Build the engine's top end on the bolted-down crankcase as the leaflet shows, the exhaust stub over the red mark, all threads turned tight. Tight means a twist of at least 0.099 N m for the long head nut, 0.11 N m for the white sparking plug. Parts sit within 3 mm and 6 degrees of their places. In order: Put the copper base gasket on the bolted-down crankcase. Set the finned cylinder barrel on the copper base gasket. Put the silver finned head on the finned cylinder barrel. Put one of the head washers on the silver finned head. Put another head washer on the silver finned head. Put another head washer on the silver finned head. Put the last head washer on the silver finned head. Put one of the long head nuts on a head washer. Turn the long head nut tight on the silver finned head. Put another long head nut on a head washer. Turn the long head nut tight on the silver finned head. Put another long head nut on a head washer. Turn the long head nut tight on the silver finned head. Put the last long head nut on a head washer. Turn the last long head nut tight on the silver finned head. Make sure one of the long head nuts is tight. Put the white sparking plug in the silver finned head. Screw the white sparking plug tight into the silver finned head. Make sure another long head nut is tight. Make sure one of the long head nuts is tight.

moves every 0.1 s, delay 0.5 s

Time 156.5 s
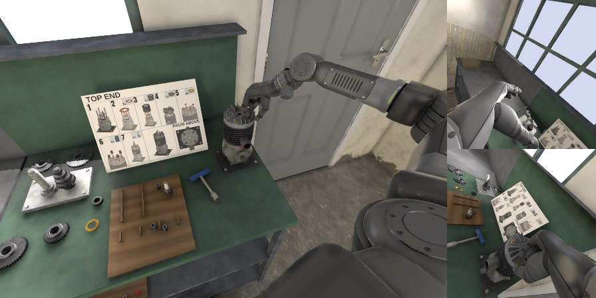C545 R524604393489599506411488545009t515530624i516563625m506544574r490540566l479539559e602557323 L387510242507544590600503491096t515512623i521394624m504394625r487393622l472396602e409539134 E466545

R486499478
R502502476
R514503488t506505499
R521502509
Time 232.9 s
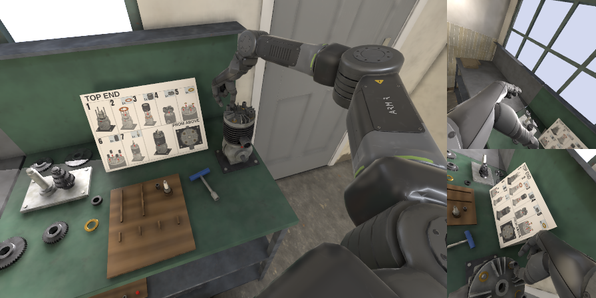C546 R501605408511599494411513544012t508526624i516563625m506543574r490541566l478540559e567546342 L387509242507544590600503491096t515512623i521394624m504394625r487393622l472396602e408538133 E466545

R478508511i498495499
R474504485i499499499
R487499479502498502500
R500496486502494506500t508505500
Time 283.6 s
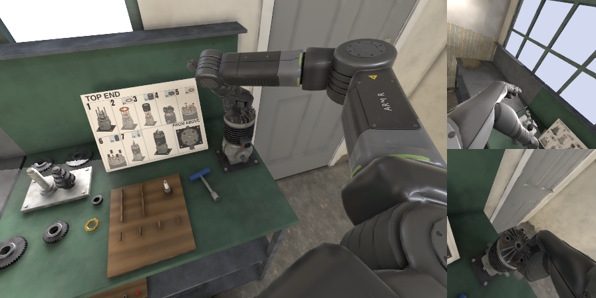C545 R509605393500600500571500570000t509535623i516557624m507545562r490543556l478541551e563545344 L387509242507544590600503491096t515512623i521394624m504394625r487393622l472396602e408539135 E466545

hold
hold
R500485500t500498500i500501500
R501473499
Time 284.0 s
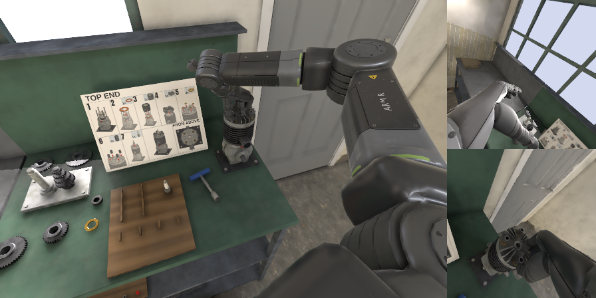C545 R509605393500600500572500570004t509533623i517560624m507545562r490543556l478541551e563545344 L387509242507544590600503491096t515512623i521394624m504394625r487393622l472396602e408539135 E466545

R501477499
Rt503497500i500501500m500499505r500498503l500500503
Rt504498501i499501501m500499504r500499503l500499503
R499500501t504499501i499502501m500499507r500498506l501498506
Rt503500501m500500504r500500504
R500500501499496500500m500500507r500499506l501499505
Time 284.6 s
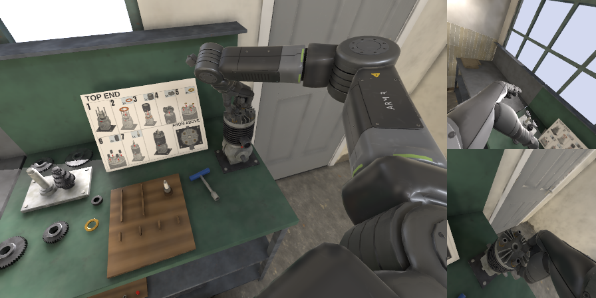C545 R510600393500600500572500570006t509532623i516561624m507545562r490543556l478541551e563543344 L387509242507544590600503491096t515512623i521394624m504394625r487393622l472396602e408539135 E466545

R500501501500490500500r500499503l500500502
R499502501500484500500m500500502r500499503l500500502
R500503501500482500500m499500501
R500503500500482500500
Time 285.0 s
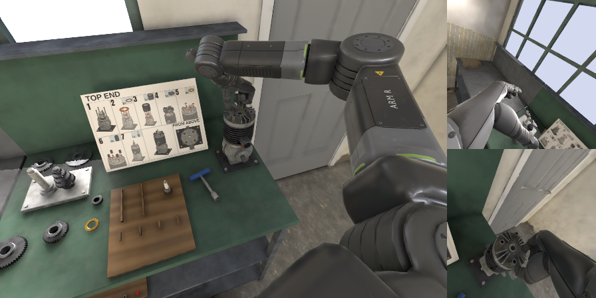C545 R510598393500600500572500570009t513529624i515563625m507543567r490541560l478540555e564542344 L387509242507544590600503491096t515512623i521394624m504394625r487393622l472396602e408539135 E466545

R501503500500482500500m500500501e515499495
R500503500500482500500
R500503501500482500500
R500504500500482500500
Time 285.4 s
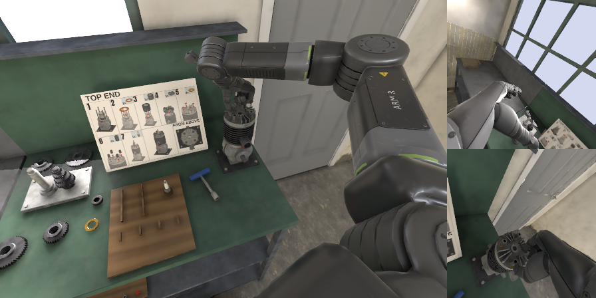C545 R509598393500600500562500578009t515530624i515564625m507543574r490540565l479539559e566543343 L387509242507544590600503491096t515512623i521394624m504394625r487393622l472396602e408539135 E466545

R500503501500483500500
R500503501500483500500
R500503501500482501500
R500504500500486501500
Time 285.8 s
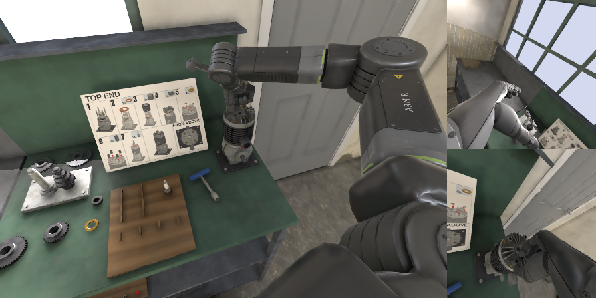C545 R509600393501600500540500592009t515530624i515564625m506543574r490540566l479539560e572543341 L387509242507544590600503491096t515512623i521394624m504394625r487393622l472396602e408539135 E466545

R500504500500493500500
R499505500500498500500
R500507501
R500507501
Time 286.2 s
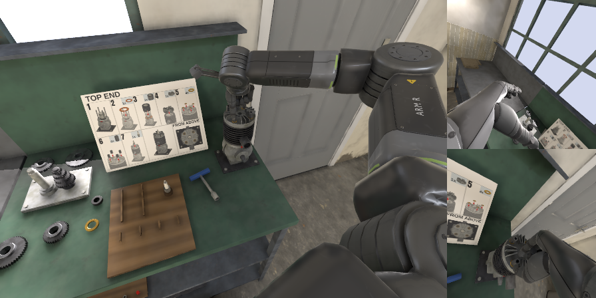C545 R509601393501600500516500599009t515530624i515564625m506543574r490540566l479539560e578544339 L387509242507544590600503491096t515512623i521394624m504394625r487393622l472396602e408539135 E466545

hold
hold
hold
Rt501503500i500499501
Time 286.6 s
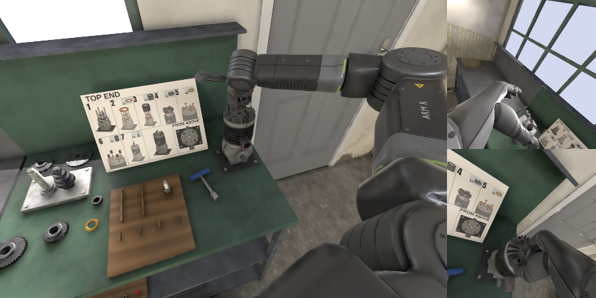C545 R509603393501600500503500600009t515530624i515564625m506543574r490540566l479539560e581546338 L387509242507544590600503491096t515512623i521394624m504394625r487393622l472396602e408539135 E466545

Rt500505500i500497501
Rt500505500i500496500
Rt500505500i500501500
Rt501507498i502491497l500500499
Rt503523491i505475490m500500497r500500497l500500498
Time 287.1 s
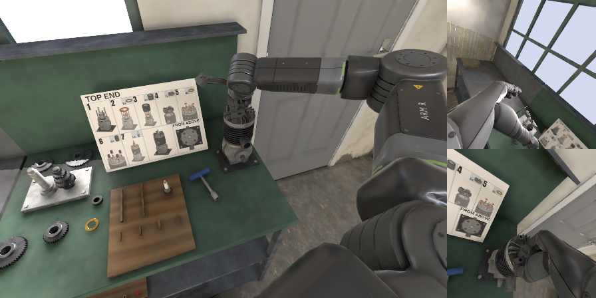C545 R509605393501600500503500600008t515530624i515562625m507543574r490540566l479539560e581546338 L387509242507543590600503491096t515512623i521394624m504394625r487393622l472396602e408539135 E466545

Rt504535482i507463480l501500497
Rt503527488i506470486m500500497r500500497
Rt501520492i504478491m500500497r500500497l501501497
Rt502524490i505474488m500500497r500500497
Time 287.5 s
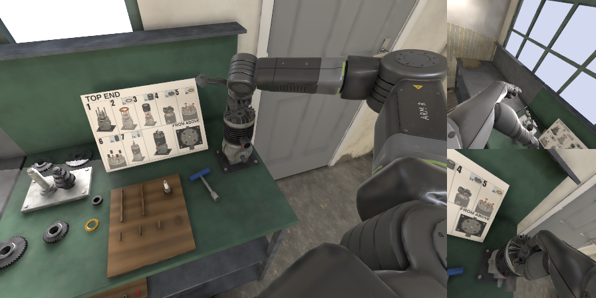C545 R509605393501600500503500600002t515535625i516559626m506543574r490540566l479539559e581546338 L387509242507544590600503491096t515512623i521394624m504394625r487393622l472396602e408539135 E466545

R500500500500501500500t501518493i503480492m500500497r500500497l500500498
R500500500500507500500m500500497r500500497l500500498
R500500500500514500500m500500497l500500498e489497505
R499500501500518500500m500500497r500501497l500501498
R499500501500519500500m500500497l500501498
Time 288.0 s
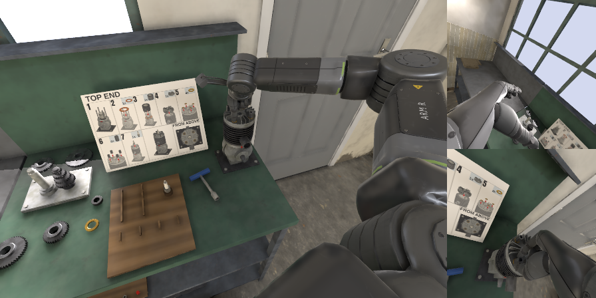C545 R509605393501600500503500600000t516535624i517558626m507544570r490540562l479540556e581546338 L387509242507544590600503491096t515512623i521394624m504394625r487393622l472396602e408539135 E466545

R499500500500518500500
R500500500499518500500m500501498r499501499l500501499
R500500500499518500500t505518493e483497506
R500500500500519499500t506522491i504477489r500502499
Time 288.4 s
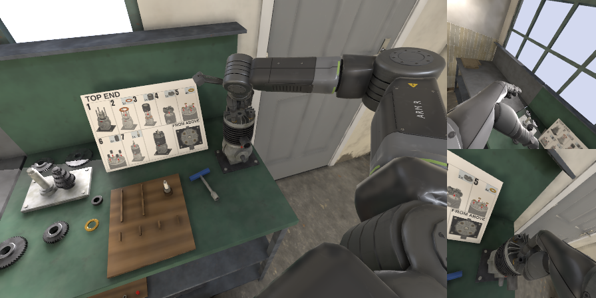C545 R509605393500600500516500599000t515535624i516558626m507544566r490540559l479540553e579546339 L387509242507544590600503491096t515512623i521394624m504394625r487393622l472396602e408539135 E466545

R500500500500518499500t507520492i504479491
R500500500500517500500t508525490i504476489
R500500500500511500500t509528487i504472486
Rt511532484i506469483r499501500
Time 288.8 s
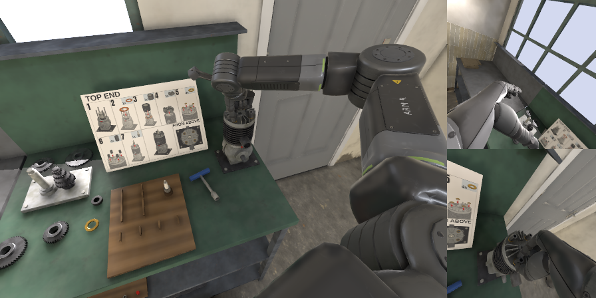C545 R509605393500600500538500592000t512536624i516557626m507544564r490541557l479541551e573546341 L387509242507544590600503491096t515512623i521394624m504394625r487393622l472396602e408539135 E466545

Rt513536481i507467480
Rt514539478i508463477
hold
Ri508464477
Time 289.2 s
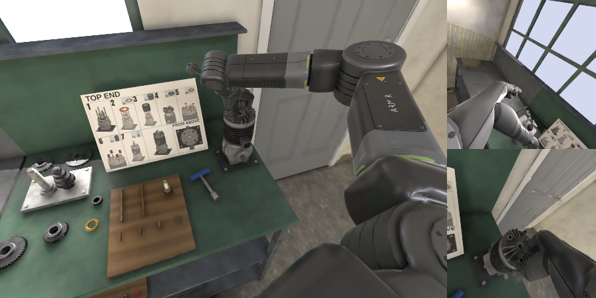C545 R509605393500600500563500578000t510536623i516556625m507545563r490543556l478542551e567545343 L387509242507544590600503491096t515512623i521394624m504394625r487393622l472396602e408539135 E466545

hold
R501499499499504500500
R501499499499510500500t515539478
R500500499499511500500
R500499499500507500500
Rt517539478i508464478
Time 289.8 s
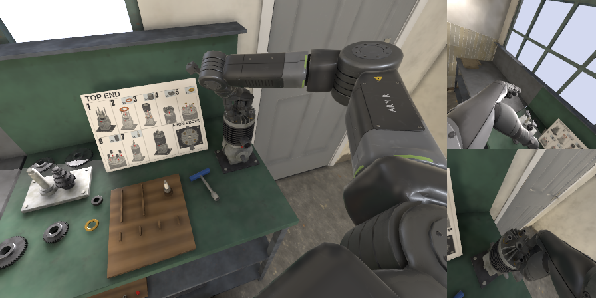C545 R509605393501600500564499577000t510536623i517556625m507545563r490543556l478542551e566545343 L387509242507544590600503491096t515512623i521394624m504394625r487393622l472396602e408539135 E466545

hold
Rt518539477
hold
hold
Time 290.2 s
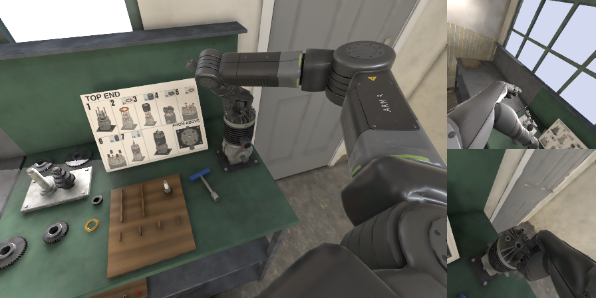C545 R509605393501600500572500569000t509537623i517556625m507545563r490543556l478542551e563545344 L387509242507544590600503491096t515512623i521394624m504394625r487393622l472396602e408539134 E466545

R501499499499507500500t519539477i508465478
R501499499499513500500e489498502
R501499499500510500500
Rt520539476
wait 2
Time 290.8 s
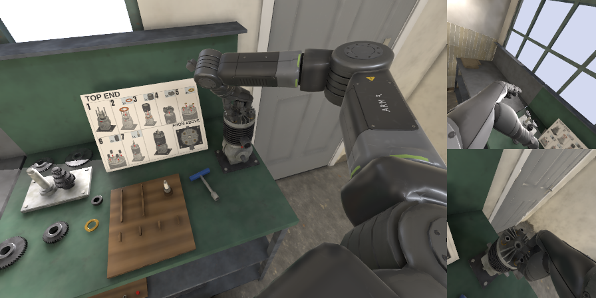C545 R509605393501600500573500568000t509537623i517556625m507545563r490543556l478542551e562546344 L387509242507544590600503491096t515512623i521394624m504394625r487393622l472396602e408539134 E466545

R501499499500500500500
hold
hold
hold
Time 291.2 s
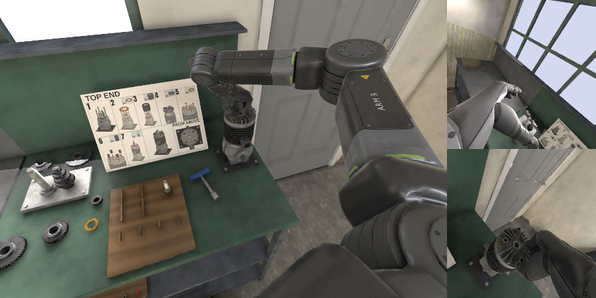C545 R509605393500600500580500559000t509537623i517556625m507545563r490543556l478542551e560545345 L387509242507544590600503491096t515512623i521394624m504394625r487393622l472396602e408539134 E466545

Rt514525489i504477489
Rt503505499i501496499
Rt500499500i500501500
Rt501499500i500501500
Rt501498500i499501500
R500499500t501498500i500501500
Rt503494500i499505499m500499503r500498502l500499501
Rt504496501i498506499m500500504r500499503l501497503
Rt504497501i498506500m500497505r500498507l501498505
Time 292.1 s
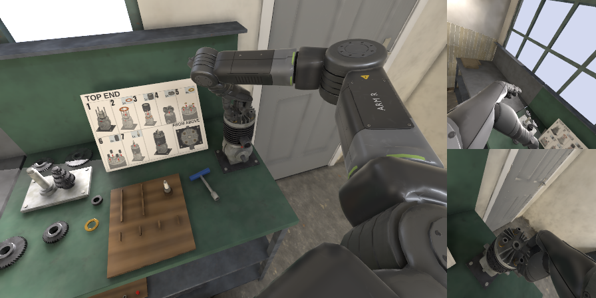C545 R509605393500600500580500560002t508535623i517558625m507545563r490543556l478542551e560545345 L387509242507544590600503491096t515512623i521394624m504394625r487393622l472396602e408539134 E466545

Rt503500501i499502501m500499507l500499503
R500494501i500500501m499500506r500499505l500500505
R501481501i500499500m499500503l500500502
R501475500t501500500m500500502r500500502l501500502
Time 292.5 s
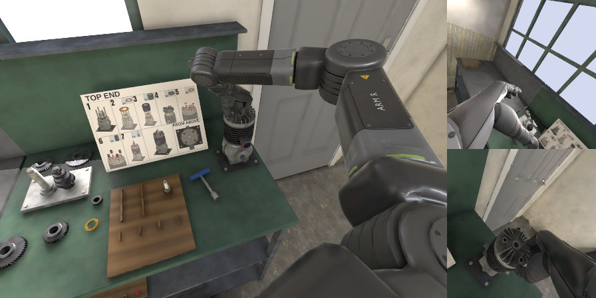C545 R509605393500600500580500559007t511531623i516562625m507544565r490542557l478541552e559545345 L387509242507544590600503491096t515512623i521394624m504394625r487393622l472396602e408539135 E466545

R500483499m500501502l501500502
R500495500499500500500r500500501
Rl500500501
R500500501
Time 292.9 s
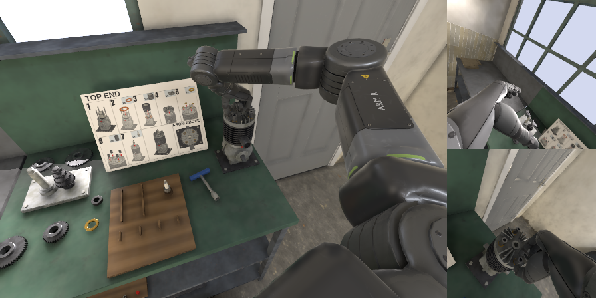C545 R509603393501600500580500560010t514529624i515565626m506543572r490540564l478539558e560545345 L387509242507544590600503491096t515512623i521394624m504394625r487393622l472396602e408539135 E466545

Rt500501500i500499500
R500499502500494500500t501504499i501496499
R499499504501486500500t500501500i500499500
R499499505501481501500t500505499i500496499l500500499
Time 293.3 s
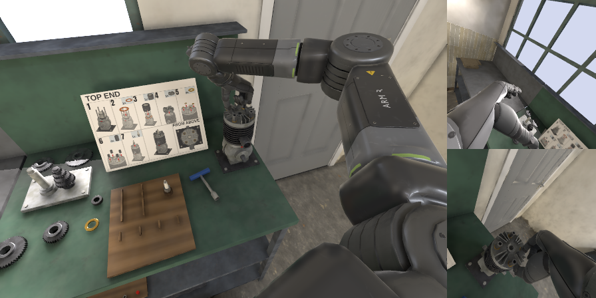C545 R509597393500600499580500559009t515529624i515564625m506544574r490540566l479539560e560542345 L387509242507544590600503491096t515512623i521394624m504394625r487393622l472396602e408539135 E466545

R499499505500480501500t501511497i501490497m500500497r500500497l501500498
R499498506500480500500t500498501i500501501m500499500r500499500l501500500e514498496
R498499506500480500500m500500501r500500501l500500501e513497496
R498499506500479500500i499507502
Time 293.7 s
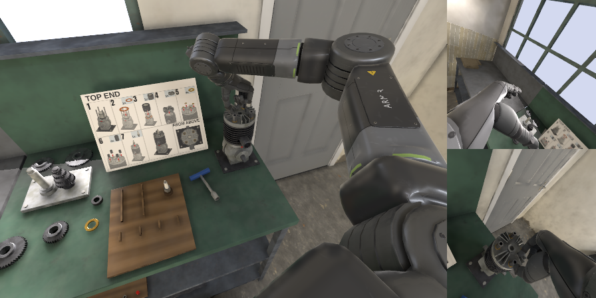C545 R509597393500600499577500564006t515532624i516562625m506544574r490540566l479539560e561542344 L387509242507544590600503491096t515512623i521394624m504394625r487393622l472396602e408539135 E466545

R498499506500479500500
R498499505500480501500
R499500505500480501500
R499500506500480500500
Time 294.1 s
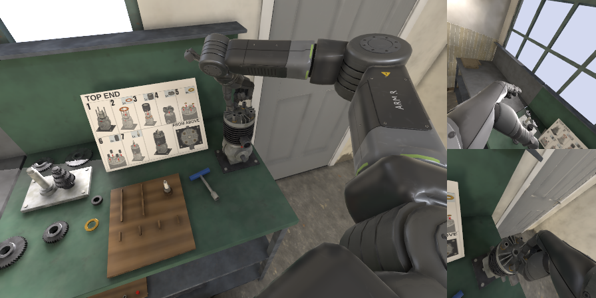C545 R509597395500600500556500583001t515535623i516559625m506543573r490540565l479539559e566542343 L387509242507544590600503491096t515512623i521394624m504394625r487393622l472396602e408539135 E466545

R499500506500480500500
R498500506500480501500
R498500505500480501500
R498500506501480500500e510499495
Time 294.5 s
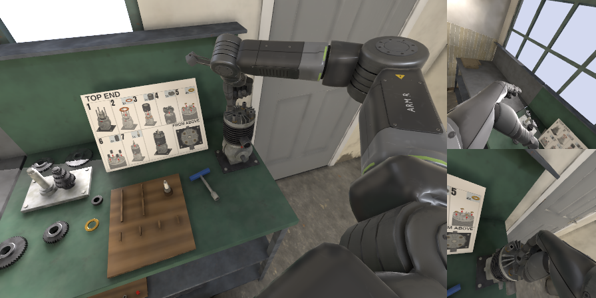C545 R508597398500600500529500596008t515530625i516563626m506544575r490540566l478539560e572543341 L387509242507544590600503491096t515512623i521394624m504394625r487393622l472396602e408539135 E466545

R498500506501480500500
R498500506500480500500
R498500506500480501500
R498501506500480501500
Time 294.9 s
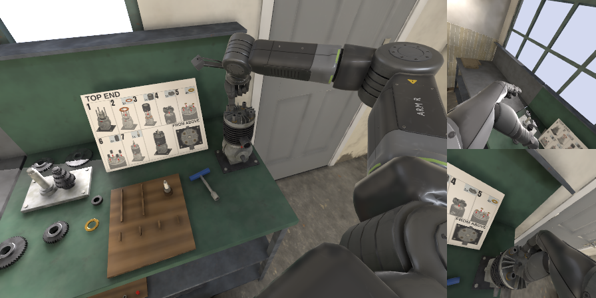C545 R507597400500600499500501600008t515530625i515563626m506544575r490540566l478539560e577544339 L387509242507544590600503491096t515512623i521394624m504394625r487393622l472396602e408539135 E466545

R499501505500480500500
R499501505500480500500
R498500506500480500500
R498501506500480500500
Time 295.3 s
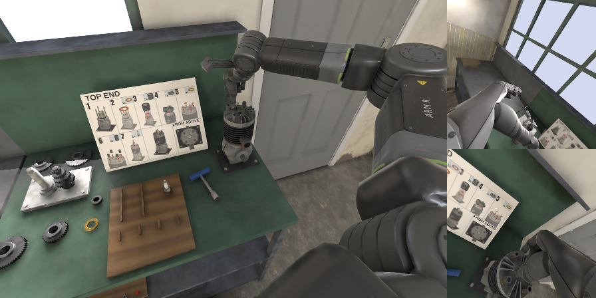C545 R506597402500600500472500596008t515530625i515563626m506544575r490540566l478539560e581544338 L387509242507544590600503491096t515512623i521394624m504394625r487393622l472396602e408539135 E466545

R497501506500480500500
R498501506500480500500
R498502505500480500500
R499506503500486500500
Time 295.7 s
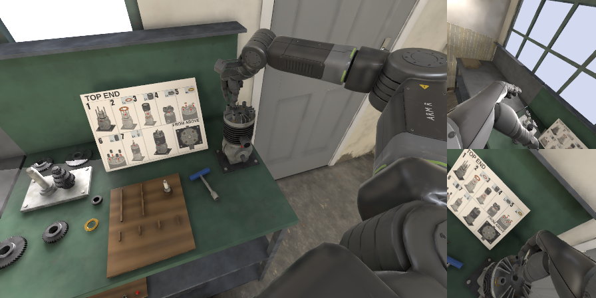C545 R506597404500600500446500584008t515530625i515563626m506544575r490540566l478539560e582546337 L387509242507544590600503491096t515512623i521394624m504394625r487393622l472396602e408539135 E466545

R499509502
R500510501e499499500
R500509500e500498500
Re501501500
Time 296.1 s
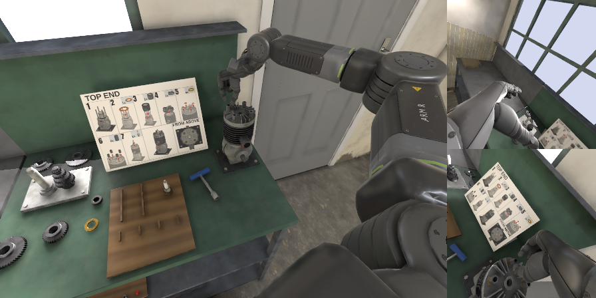C545 R505598406500600500427500568008t515530625i515563626m506544575r490540566l478539560e581548338 L387509242507544590600503491096t515512623i521394624m504394625r487393622l472396602e408539135 E466545

hold
hold
hold
hold
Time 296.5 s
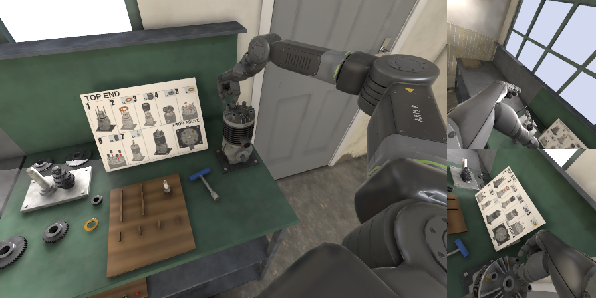C545 R505602407500600500419500558008t515530625i515563626m506544575r490540566l478539560e579549339 L387509242507544590600503491096t515512623i521394624m504394625r487393622l472396602e408539135 E466545

hold
hold
R499499500
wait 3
R499504500t500504499i500498499
R499508500t501509498i501492498m500500498r500500499l501500499
Rt500505499i500497499m500500499l501500500
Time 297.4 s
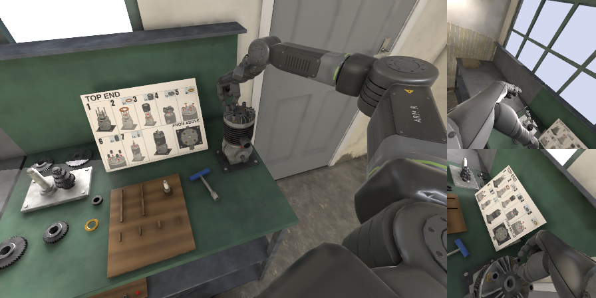C545 R505602407500600500419500558008t515530625i515563626m506544575r490540566l478539560e579550339 L387509242507544590600503491096t515512623i521394624m504394625r487393622l472396602e408539135 E466545

R500502501t501510497i501491497m500500498r500500498l500500498
Rt502517494i503485495m500500497r500500497l500500497
Rt502518493i503484494r500500497l501500497
Rm500500497r500500497l501501497
Rt503526488i504476488m500500497r500500497
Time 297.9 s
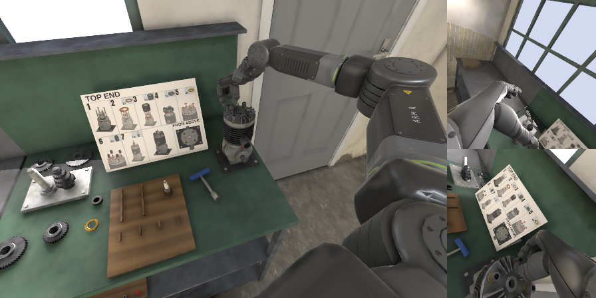C545 R505604407500600500419500558002t515534624i516559625m506544573r490540566l479539559e579550339 L387509242507544590600503491096t515512623i521394624m504394625r487393622l472396602e408539135 E466545

Rt505536480i507466480m500500497l500500498
R499500501500504500500t505537480m500500497r500501497l500500498
R499500501500511500500i508465479m500500497l500501498
R499500501500517500500t506537479m500500497r500501497l500501498
R500500501500520500500t507538479m500500497
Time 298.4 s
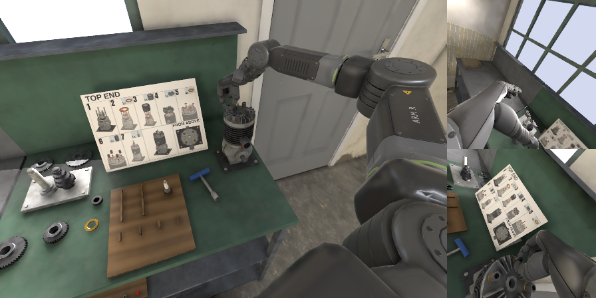C545 R505605407500600500419500558000t515536623i517558624m506544570r490540562l479540555e579550339 L387509242507544590600503491096t515512623i521394624m504394625r487393622l472396602e408539135 E466545

R500500501500520500500
R500501502500519500500m500501498r500501499l500501499e497493501
R500501502500520500500
R501500502500520500500t512538479i507467480r500501499
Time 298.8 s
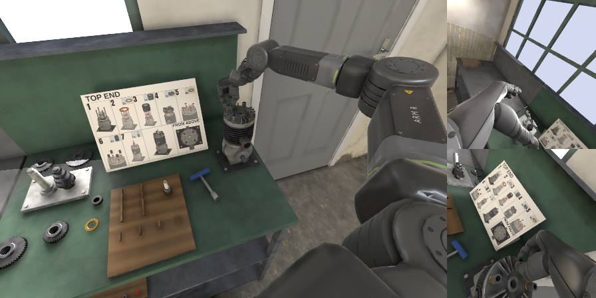C545 R504605407500600500425500566000t514536623i516557624m507544566r490541558l479540553e579550339 L387509242507544590600503491096t515512623i521394624m504394625r487393622l472396602e408539135 E466545

R501500502500520499500
R501500502500520499500t515538479r499501499
R502500502500516500500
Rt518538478i506469481
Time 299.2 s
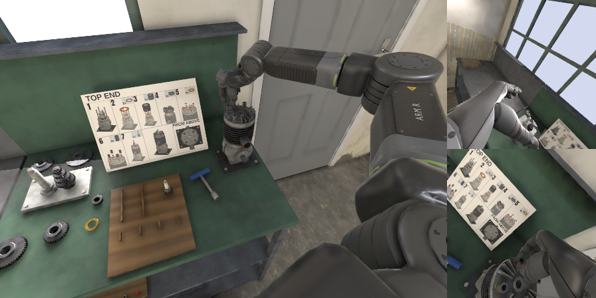C545 R504604407500600500446500584000t510536623i517556624m507545563r490542557l478541551e580548339 L387509242507544590600503491096t515512623i521394624m504394625r487393622l472396602e408539135 E466545

hold
Rt520539478
hold
R502500501500501499500t521538478
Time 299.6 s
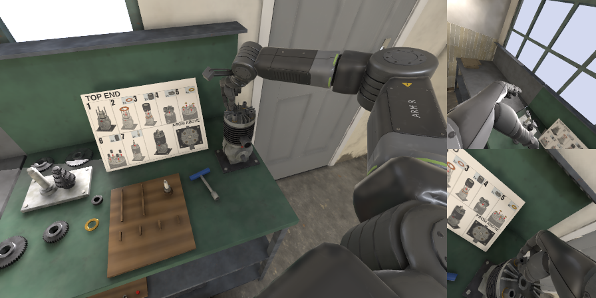C545 R504604407500600500471500596000t506537622i517555624m507545562r490543556l478542551e578546339 L387509242507544590600503491096t515512623i521394624m504394625r487393622l472396602e408539135 E466545

R502500501499505499500
R502500502499509500500
R505501503499511499500t502533481i506468480
R506500500500511499500t494519489
R506499497t493511494i506475483
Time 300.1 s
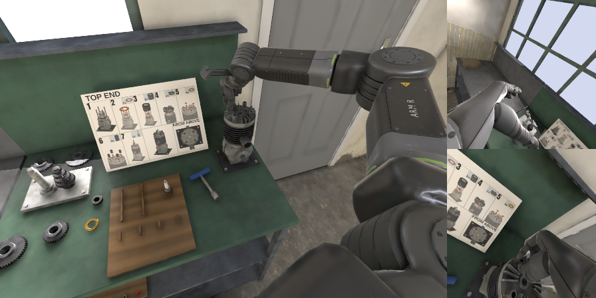C545 R504604407499600501475499597000t507537622i518555624m507545562r489543556l478542551e577546340 L387509242507544590600503491096t515512623i521394624m504394625r487393622l472396602e408539135 E466545

Ri506476484
R506499496499501500500
Rt492512493
Ri506475483
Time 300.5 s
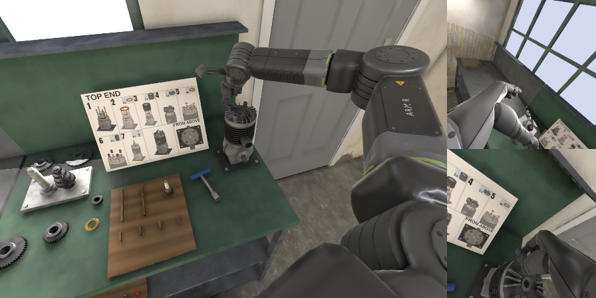C546 R504605407500600500486500599000t528560613i518547620m507545562r489543556l478542551e576546340 L387509242507544590600503491096t515512623i521394624m504394625r487393622l472396602e409539134 E466545

R502499499500500500500
Rt493510493i505476482
hold
Rt493510494i504478483
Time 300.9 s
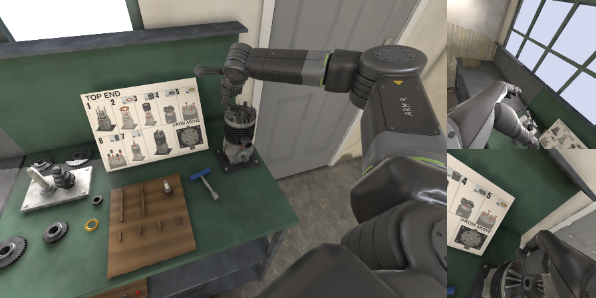C546 R504604407499600501490499600000t528560614i518547621m507545562r489543556l478542551e575546340 L387509242507544590600503491096t515512623i521394624m504394625r487393622l472396602e409539134 E466545

Rt494509494i504479483
Rt493505498i502484488m500501498r500501498l500501499
Rt489472513i495520504m500499502r500499502l501499502
Rt488475513i494521504m500498512r501497511l501497509
Rt489478511i494521504
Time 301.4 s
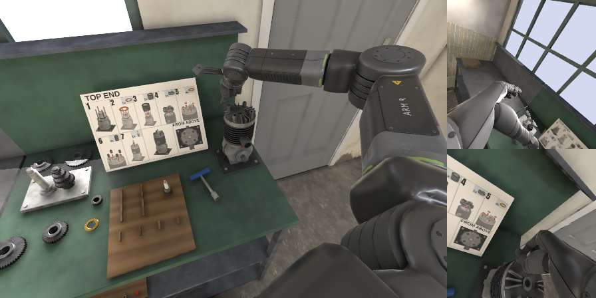C546 R503604408499600502491498600000t528560614i518546620m507545562r489543556l478542551e574546341 L387509242507544590600503491096t515512623i521394624m504394625r487393622l472396602e408539134 E466545

Rt492493503i496513501r500499507
Rt498519492i500490495m500500501r500501500l500501500
Rt501535481i504471486m500500497r500500497l501500497
Rt503540474i504467483r500500497l501500497
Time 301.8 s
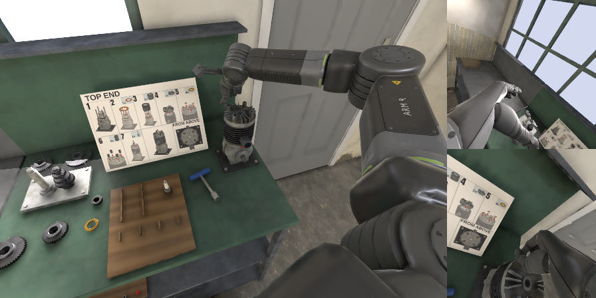C545 R503604408499600501491499600000t529558616i518548619m507545562r490543555l478542551e574546341 L387509242507544590600503491096t515512623i521394624m504394625r487393622l472396602e408539134 E466545

Rt500529480i497478488m500500497r500500497l501500497
Rt498522487i490490495m500500497r500500497
Rt497514492i491496497m500500497r500500497l500500498
Rt497508495i494500499m500500497
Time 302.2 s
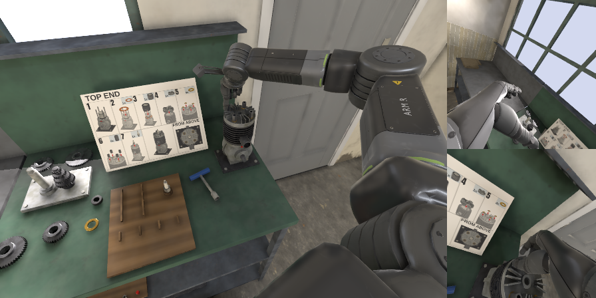C545 R503604407499600501491499600000t520541626i515566622m507543573r490540566l479539559e574546341 L387509242507544590600503491096t515512623i521394624m504394625r487393622l472396602e408539135 E466545

R502496500t497501498i498501501m500500499
R502492500t496488502i497505503m500500502r500500502l500500502
R502489500t496477505i497508504m499501504r499501505l500501504
R502488500t495477505i497508503m500500504
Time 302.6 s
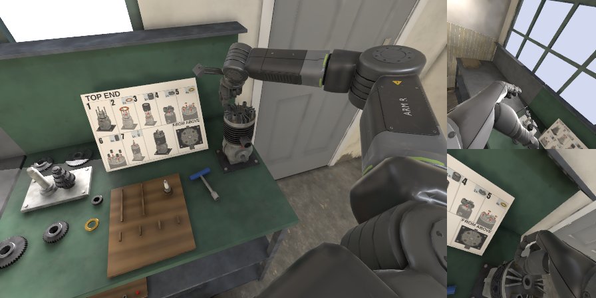C545 R503604407499600501490499600000t521549622i522557619m507543569r490540561l479539555e574546341 L387509242507544590600503491096t515512623i521394624m504394625r487393622l472396602e408539135 E466545

R501488500t496482503i498505501m500500502r500501503l500500503
R499488500t498495500i498502500m500500502r500500502
R499492500t499501500m500500502
Rm500500502r500499501
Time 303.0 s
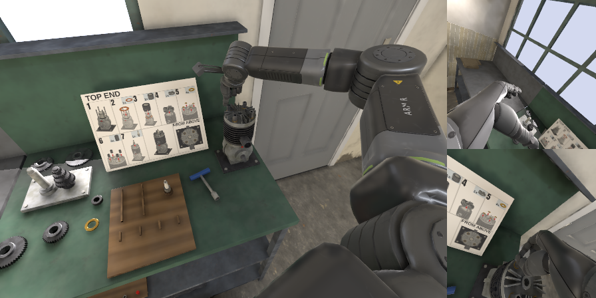C545 R503603407499600501490499600000t520549620i516562620m507543568r491540560l479539555e574546341 L387509242507544590600503491096t515512623i521394624m504394625r487393622l472396602e408539135 E466545

Rt500503500m500500502
R500499501
hold
hold
